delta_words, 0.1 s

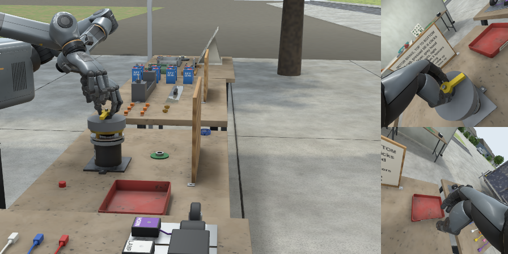R -267 299 1360, 1 100 0, 77 0 -64, 33, tips 17 22 123, 26 71 125, 6 72 125, -13 41 67. L -279 397 1616, 3 100 0, -98 3 21, 24, tips 16 -25 123, 25 -66 125, 6 -65 124, -13 -40 61. Base. Camera 591, 0 27 96, 100 -1 0

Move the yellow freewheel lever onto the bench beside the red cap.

R right 0t500500501i500500500m500500500r500500500 L up 2 close 15t502486497i499509497m500506497r500499497 B500500500
